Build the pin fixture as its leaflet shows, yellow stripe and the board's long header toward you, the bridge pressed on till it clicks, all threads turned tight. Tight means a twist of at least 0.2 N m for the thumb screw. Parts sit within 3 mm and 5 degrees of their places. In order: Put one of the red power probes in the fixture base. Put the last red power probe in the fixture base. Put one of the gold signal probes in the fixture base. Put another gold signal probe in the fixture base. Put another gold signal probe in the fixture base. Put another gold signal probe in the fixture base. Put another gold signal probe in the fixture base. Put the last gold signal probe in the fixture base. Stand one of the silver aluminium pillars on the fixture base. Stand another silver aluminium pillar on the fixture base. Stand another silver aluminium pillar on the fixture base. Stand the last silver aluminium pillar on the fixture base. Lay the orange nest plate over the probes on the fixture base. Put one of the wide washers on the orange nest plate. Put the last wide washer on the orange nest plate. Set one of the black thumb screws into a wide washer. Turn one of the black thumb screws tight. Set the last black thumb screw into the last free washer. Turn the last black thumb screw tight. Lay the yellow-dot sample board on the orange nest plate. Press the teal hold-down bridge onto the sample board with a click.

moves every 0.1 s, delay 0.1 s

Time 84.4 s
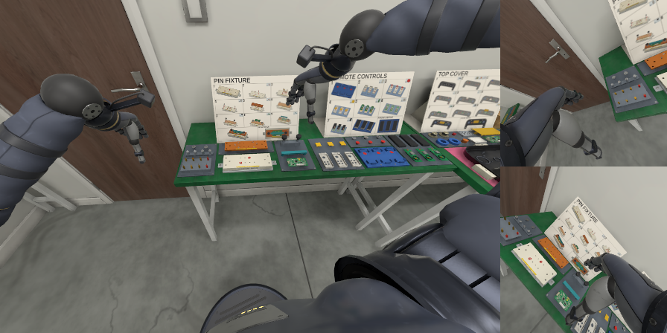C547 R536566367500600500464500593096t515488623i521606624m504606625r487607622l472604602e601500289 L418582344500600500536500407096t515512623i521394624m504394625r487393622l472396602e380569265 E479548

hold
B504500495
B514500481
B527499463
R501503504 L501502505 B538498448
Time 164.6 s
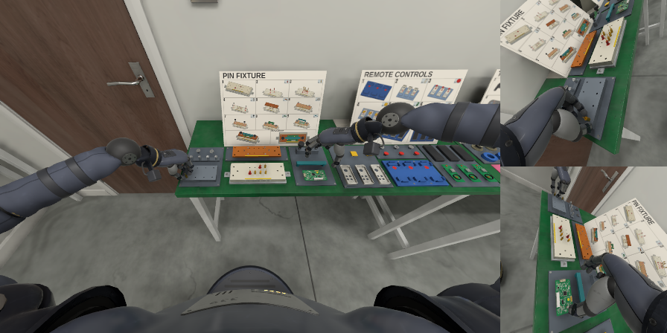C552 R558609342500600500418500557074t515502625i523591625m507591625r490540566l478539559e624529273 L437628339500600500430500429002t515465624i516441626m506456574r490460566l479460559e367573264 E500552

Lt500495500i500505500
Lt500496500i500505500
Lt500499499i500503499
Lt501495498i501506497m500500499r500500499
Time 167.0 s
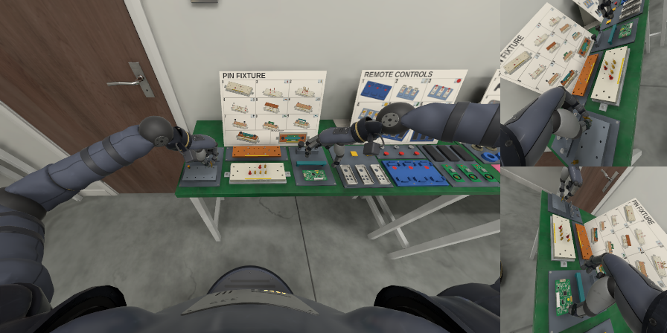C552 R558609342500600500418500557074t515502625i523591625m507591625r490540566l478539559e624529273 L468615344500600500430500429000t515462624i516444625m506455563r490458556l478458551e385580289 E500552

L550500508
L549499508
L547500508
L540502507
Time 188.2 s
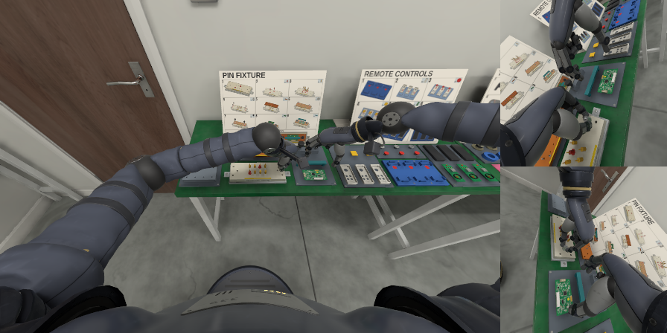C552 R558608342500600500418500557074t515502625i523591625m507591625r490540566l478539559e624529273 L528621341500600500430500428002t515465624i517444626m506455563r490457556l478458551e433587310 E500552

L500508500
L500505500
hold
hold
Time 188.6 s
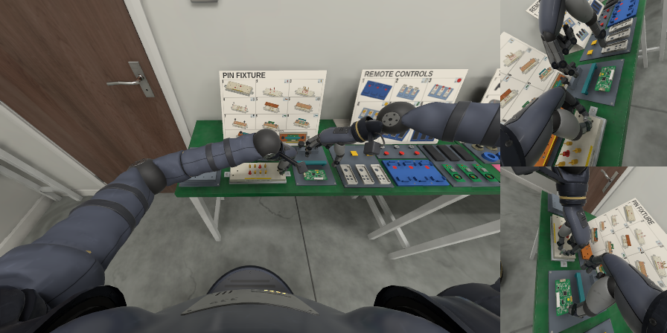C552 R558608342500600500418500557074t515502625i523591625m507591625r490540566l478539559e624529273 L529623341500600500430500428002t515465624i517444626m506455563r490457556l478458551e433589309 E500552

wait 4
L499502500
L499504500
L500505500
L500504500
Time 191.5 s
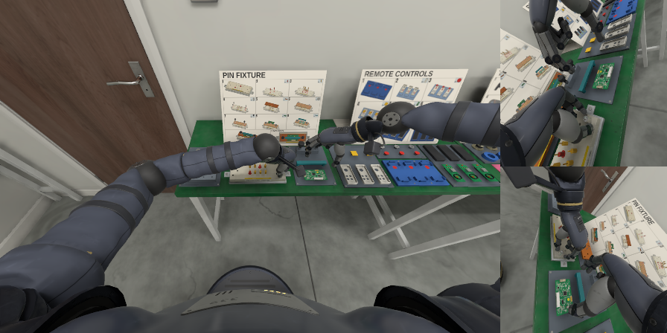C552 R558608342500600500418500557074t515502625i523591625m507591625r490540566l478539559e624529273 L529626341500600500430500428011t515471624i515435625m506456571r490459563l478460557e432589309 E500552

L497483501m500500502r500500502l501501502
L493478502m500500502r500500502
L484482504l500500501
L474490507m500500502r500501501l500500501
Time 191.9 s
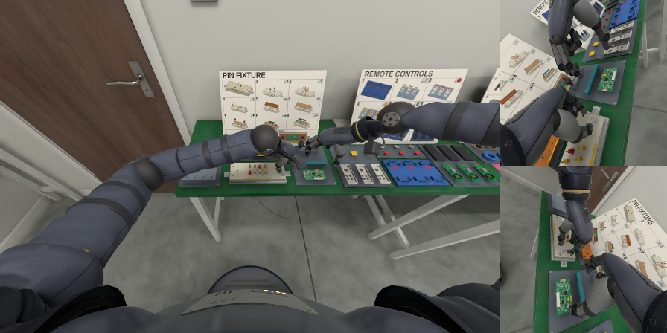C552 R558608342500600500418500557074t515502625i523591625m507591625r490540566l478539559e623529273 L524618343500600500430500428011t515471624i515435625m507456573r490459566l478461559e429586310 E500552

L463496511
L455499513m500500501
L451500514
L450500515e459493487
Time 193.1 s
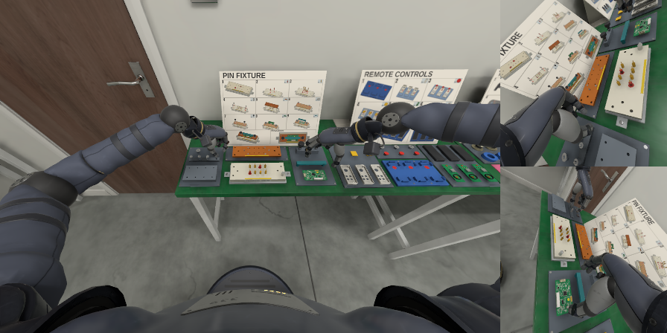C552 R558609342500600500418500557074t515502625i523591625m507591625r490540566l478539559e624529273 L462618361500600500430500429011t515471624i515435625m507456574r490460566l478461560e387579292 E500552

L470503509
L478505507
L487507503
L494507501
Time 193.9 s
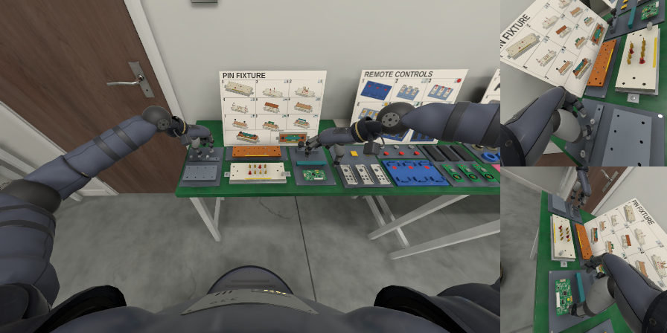C552 R558609342500600500418500557074t515502625i523591625m507591625r490540566l478539559e624529273 L454621363500600500430500428011t515471624i515435625m507456574r490460566l478461560e383579288 E500552

L500500500
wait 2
L500504501
L500509501e500500500
L500514501
L500516501
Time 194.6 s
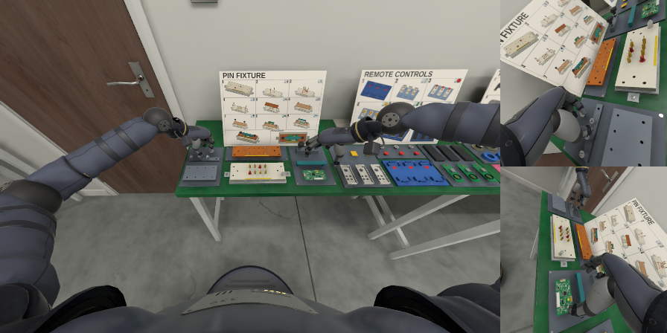C552 R558609342500600500418500557074t515502625i523591625m507591625r490540566l478539559e624529273 L454624364500600500430500428011t515471624i515435625m507456574r490460566l478461560e383579288 E500552

L500516500
L500512500
L500506500
hold
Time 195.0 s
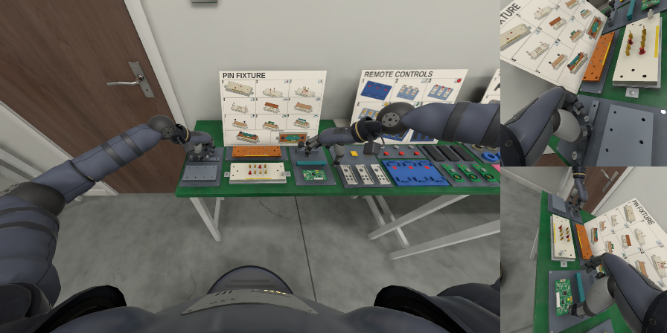C552 R558609342500600500418500557074t515502625i523591625m507591625r490540566l478539559e624529273 L454630364500600500430500428011t515471624i515435625m507456574r490460566l478461560e384582287 E500552

hold
Lt499496500i500503500
Lt499495500i500504500
Lt500495500i501504500
Lt500495500i500505500
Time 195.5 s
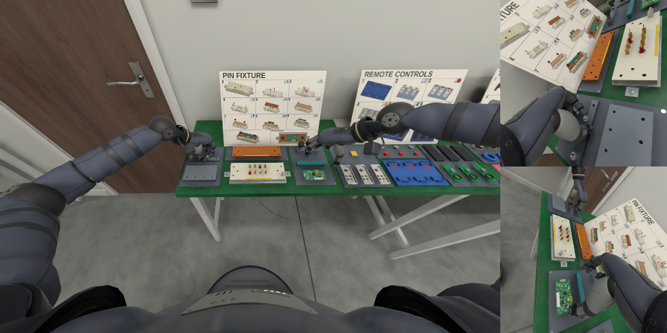C552 R558609342500600500418500557074t515502625i523591625m507591625r490540566l478539559e624529273 L454630364500600500430500428006t515467624i515438625m507456574r490460566l478461560e384582287 E500552

Lt500496500i500504500
Lt500496500i500505500
Lt500497499i500503499
Lt501493497i501507497m500500498r500500498l501499498
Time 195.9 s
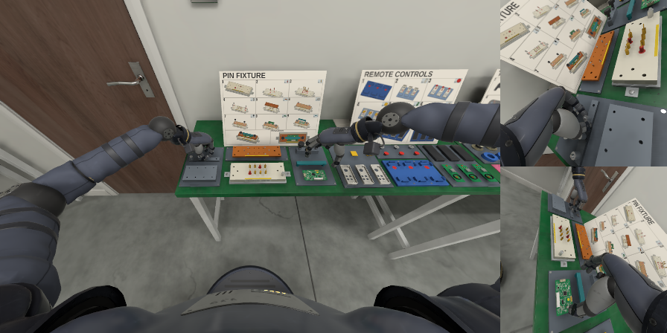C552 R558609342500600500418500557074t515502625i523591625m507591625r490540566l478539559e624529273 L454630364500600500430500428002t515465625i516441626m507456574r490460566l478461560e384582287 E500552

Lt501490496i501509496m500500497r500500497
Lm500500497l501500497
Li501509497m500500497r500500497l501500497
Lm500500497r500500497
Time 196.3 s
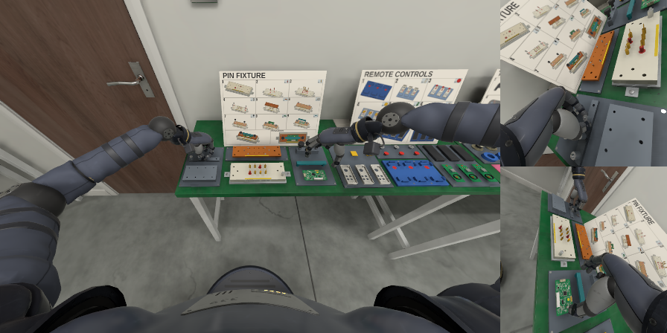C552 R558609342500600500418500557074t515502625i523591625m507591625r490540566l478539559e624529273 L454630364500600500430500428000t515464624i516442625m507456571r490460563l479461557e384582287 E500552

Lm500500497r500500497l500500498
L500499500m500500497r500500497l500500498
L500495500
L500489500m500500497r500499497l500499498
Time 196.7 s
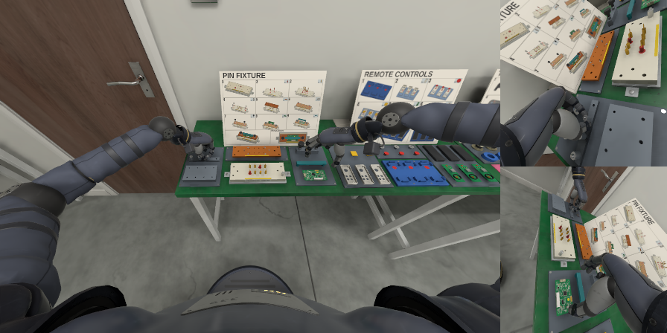C552 R558609342500600500418500557074t515502625i523591625m507591625r490540566l478539559e624529273 L454629364500600500430500428000t515464624i516442625m507456567r490460559l479460554e384581287 E500552

L500481499
L501475499m500500497l500499498
L506472499
L514475498m500499498r500499499l500499499
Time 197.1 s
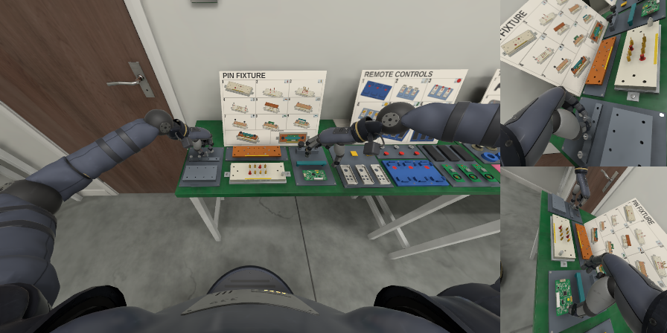C552 R558609342500600500418500557074t515502625i523591625m507591625r490540566l478539559e624529273 L454621364500600500430500428000t515464624i516442625m507456565r490459557l478459552e383578289 E500552

L526484496
L537494494
L546498493r500498499
L550499492e527504521
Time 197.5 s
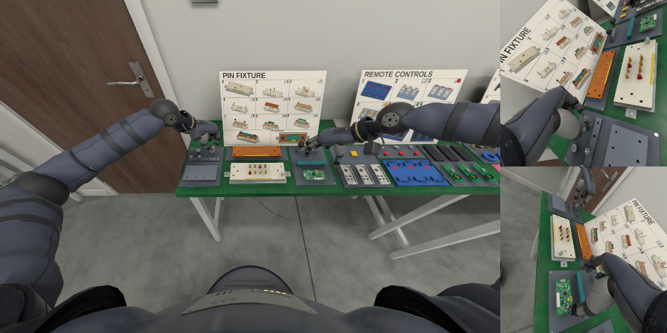C552 R558609342500600500418500557074t515502625i523591625m507591625r490540566l478539559e624529273 L467615362500600500430500428000t515464624i516442625m507455563r490458556l478459551e390579295 E500552

L552500491e530502522
L552500491
L552500492
L552500492
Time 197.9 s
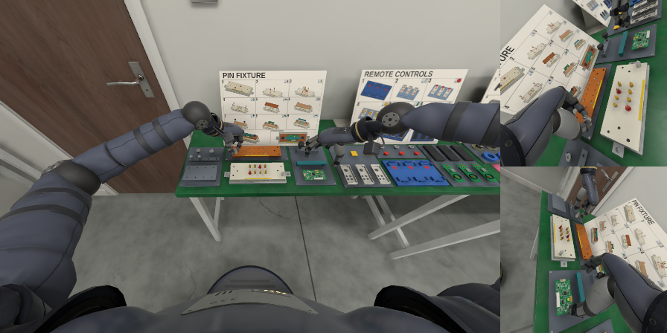C552 R558609342500600500418500557074t515502625i523591625m507591625r490540566l478539559e624529273 L489615358500600500430500428000t515464624i516442625m507455563r490457556l478458551e404580304 E500552

L552500491
L551499491
L550499492
L547501493
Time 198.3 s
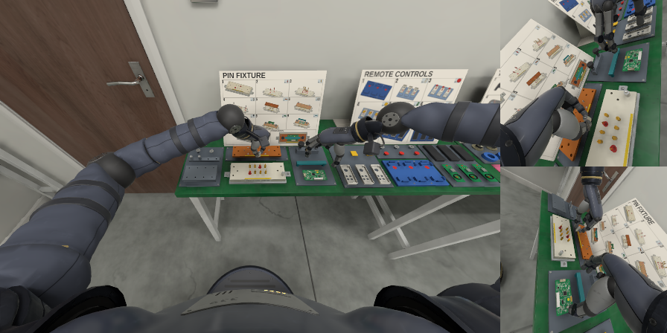C552 R558609342500600500418500557074t515502625i523591625m507591625r490540566l478539559e624529273 L512615354500600500430500428000t515464624i516442625m507455563r490457556l478458551e422582310 E500552

L539503493501500500500e533499507
L530507494
L518513497
L508517499
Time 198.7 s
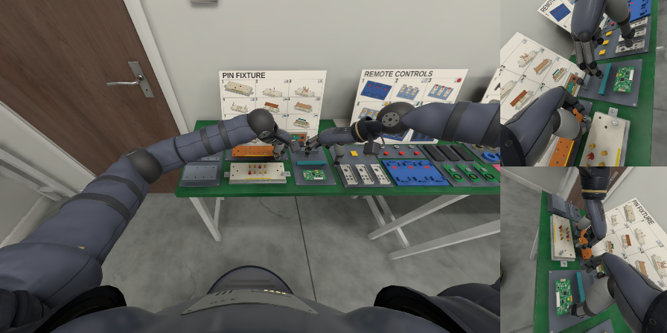C552 R558609342500600500418500557074t515502625i523591625m507591625r490540566l478539559e623529273 L527617352500600500430500428000t515464624i516442625m507455563r490457556l478458551e434582312 E500552

L501515500
L500510500
L499506500
L500503499
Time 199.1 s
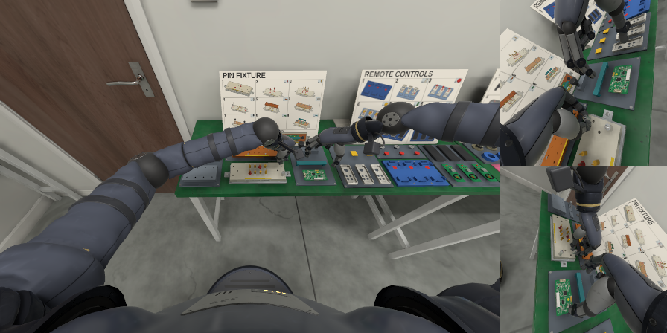C552 R558608342500600500418500557074t515502625i523591625m507591625r490540566l478539559e624529273 L528623352500600500430500428000t515464624i516442625m507455563r490457556l478458551e434585311 E500552

hold
Lt502491497
hold
hold
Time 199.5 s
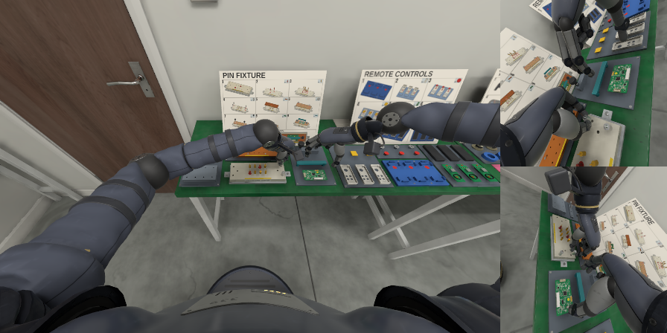C552 R558609342500600500418500557074t515502625i523591625m507591625r490540566l478539559e624529273 L528623352500600500430500428001t515464624i516442625m507455563r490457556l478458551e434585311 E500552

hold
L499503499503500497500
L498505498505500495500
L498505498504500496500
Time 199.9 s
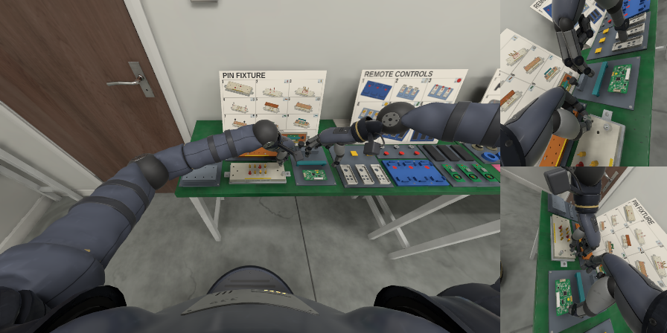C552 R558609342500600500418500557074t515502625i523591625m507591625r490540566l478539559e623529273 L528624351503600503430504429001t516464624i516442625m507455563r490457556l478458551e432587310 E500552

L499504499
L500504500
L500503501
L500502500
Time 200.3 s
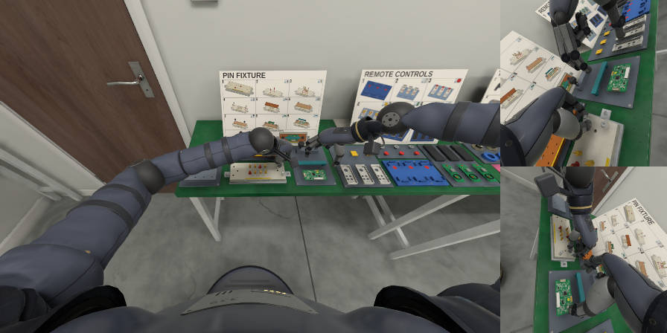C552 R558609342500600500418500557074t515502625i523591625m507591625r490540566l478539559e624529273 L528626351505600506430507429001t516464624i516442625m507455563r490457556l478458551e431589309 E500552

hold
hold
hold
L500501500
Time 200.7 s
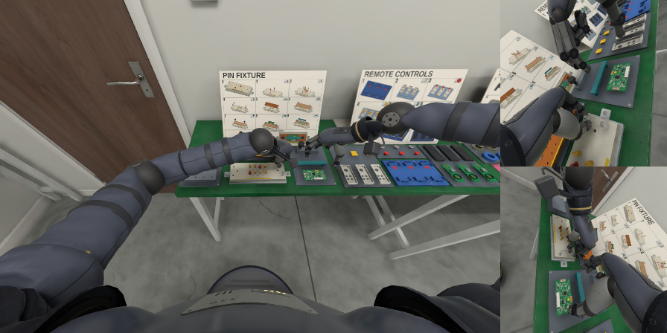C552 R558609342500600500418500557074t515502625i523591625m507591625r490540566l478539559e624529273 L528626351505600506430507429001t516464624i516442625m507455563r490457556l478458551e431589309 E500552

L500503500
hold
Lt500493498i501507498
Lt500498499i500502499
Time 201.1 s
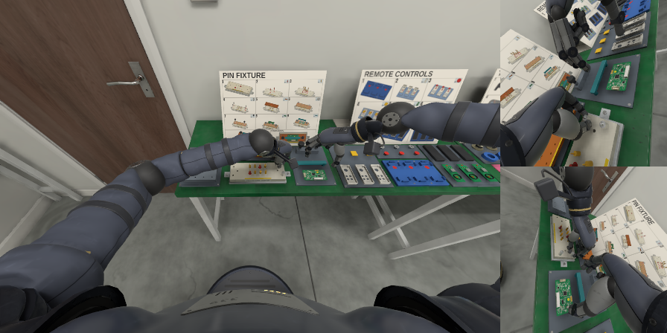C552 R558608342500600500418500557074t515502625i523591625m507591625r490540566l478539559e624529273 L528627351505600506430507429001t515464624i516442625m507455563r490457556l478458551e431589309 E500552

Lt500501500i500499500
Lt501502500i500498500
Lt500503500i499497500
Lt500503500i499497500
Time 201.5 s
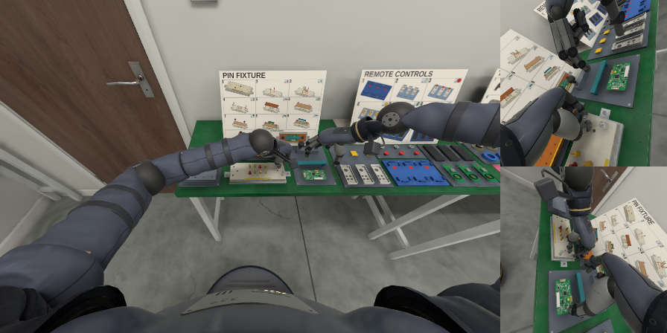C552 R558609342500600500418500557074t515502625i523591625m507591625r490540566l478539559e624529273 L528627351505600506430507429004t515466624i516440625m507455563r490457556l478458551e431589309 E500552

Lt500503500i500498500
Li500499500
L500499500t500502500
L500495500
L499489500m500500502r500501501l500501501
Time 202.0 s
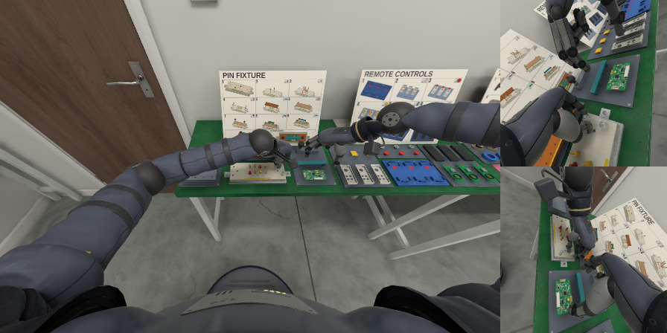C552 R558609342500600500418500557074t515502625i523591625m507591625r490540566l478539559e624529273 L528627351505600505430507429008t515469624i515438625m507455563r490457556l478458551e431589309 E500552

L497482500t500501500i500499500m500499504r500501502l500501504
L492478501m500501505r500502506l500501503
L482482503t500501501i500499500m499502507r500501504l501501505
L470490504499500501500t500502501i500498500r500501507l501501504e474491499
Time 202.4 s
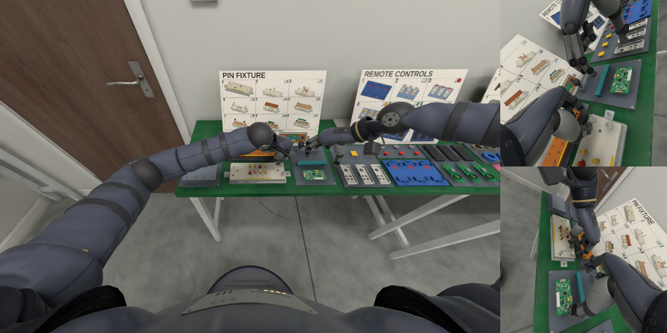C552 R558609342500600500418500557074t515502625i523591625m507591625r490540566l478539559e624529273 L526619352505600506430508429009t515470624i516436625m507455568r490459560l478460554e428586310 E500552

L458496506m500501504l501501504e464492495
L451498507m500500502r500501503l500500502
L447500508499500501500m500500502r500500502l500500501
L446500508l500500501
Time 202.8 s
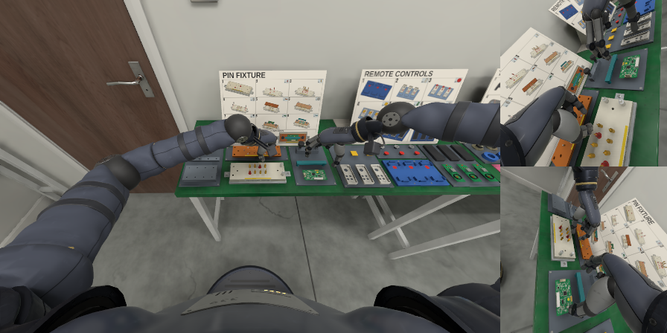C552 R558608342500600500418500557074t515502625i523591625m507591625r490540566l478539559e624529273 L507617354504600505430506429011t515471625i516434625m506457573r490460565l479461559e411583306 E500552

L446500507499500501500
L446500507498500501500
L446500508
L445500508499500501500e467489479
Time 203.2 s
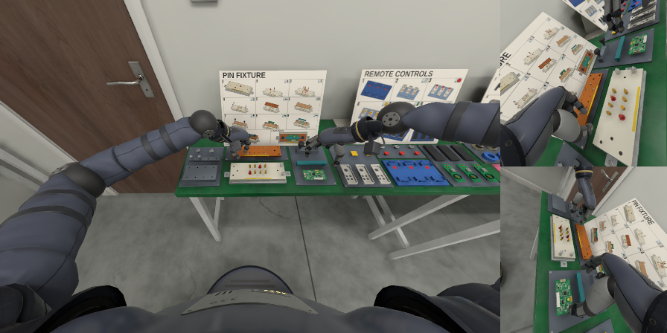C552 R558608342500600500418500557074t515502625i523591625m507591625r490540566l478539559e624529273 L481617358503600503430504428011t515471625i516434625m506457574r490459566l479461560e395580298 E500552

L445500508499500501500e469488479
L446500508499500501500e473489479
L450500507499500501500
L456501506499500501500
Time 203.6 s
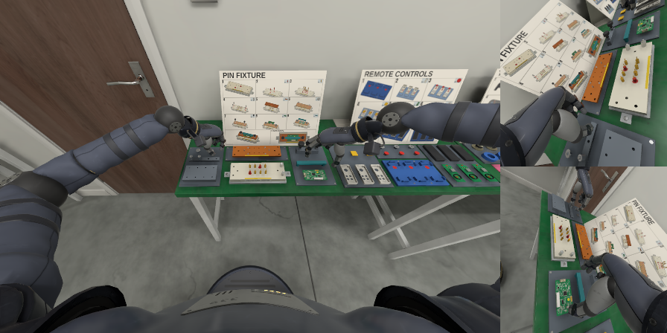C552 R558609342500600500418500557074t515502625i523591625m507591625r490540566l478539559e624529273 L460618361502600502430503428011t515471625i516434625m506457574r490459566l479461560e382576288 E500552

L465503505499500501500
L474505504499500501500
L485507503
L494507501499500501500
